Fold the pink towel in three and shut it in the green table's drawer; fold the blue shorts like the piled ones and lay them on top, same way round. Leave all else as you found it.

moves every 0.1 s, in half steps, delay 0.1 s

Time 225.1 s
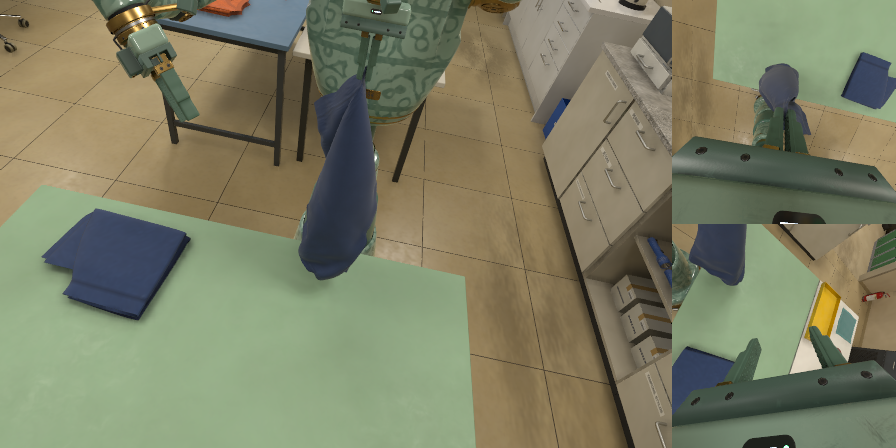C547 R456599395552577463537441428068e431588481 L527593431498598483401501516005e599526446

hold
hold
hold
hold
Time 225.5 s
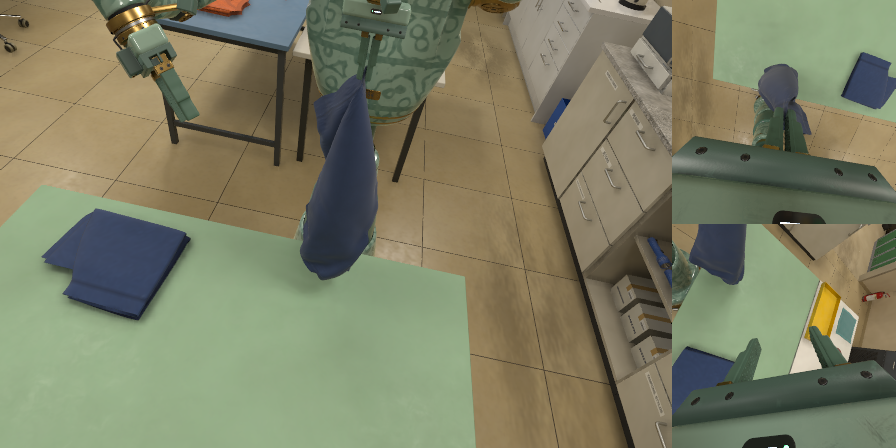C547 R456599395552577463537441428068e431588481 L527593431498598483401501516005e599526446

hold
hold
hold
hold
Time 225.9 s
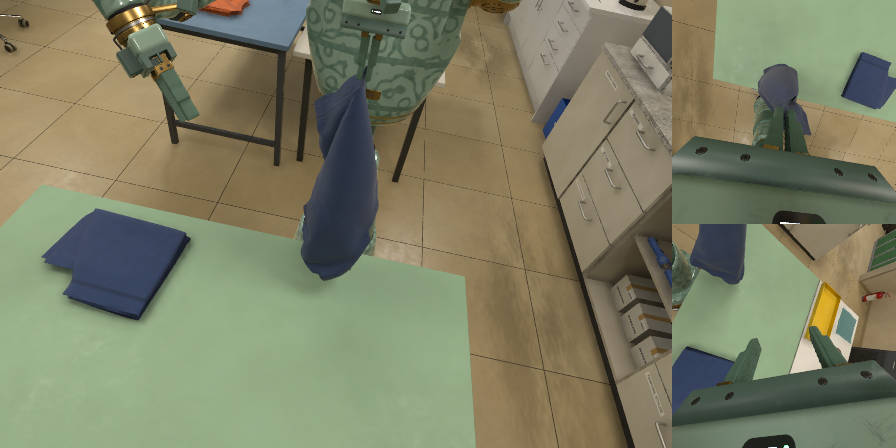C547 R456599395552577463537441428068e431588481 L527593431498598483401501516005e599526446

hold
hold
hold
R501498504502502499500 L500498500
R503504510504504493500 L500496492495496506500
